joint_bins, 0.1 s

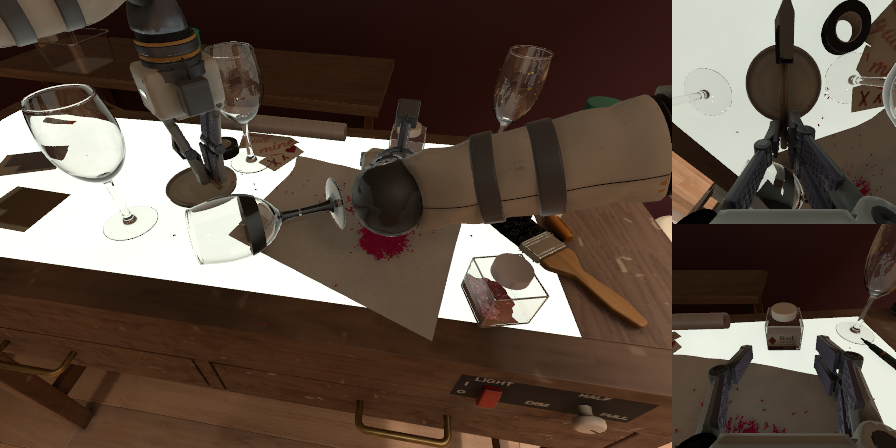R joints 127 8 63 97 33 79 113, 598 -18 45, 91 -9 -41, -10 -100 0, 78. L joints 130 40 80 76 -78 -94 -94, 513 255 57, 0 0 -100, 78 -63 0, 8. Torso joints 371. Camera 150 13 332, 71 11 -69, 16 -99 0

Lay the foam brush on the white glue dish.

124 127 129 117 126 121 123 166 126 129 127 130 127 131 129 0 128
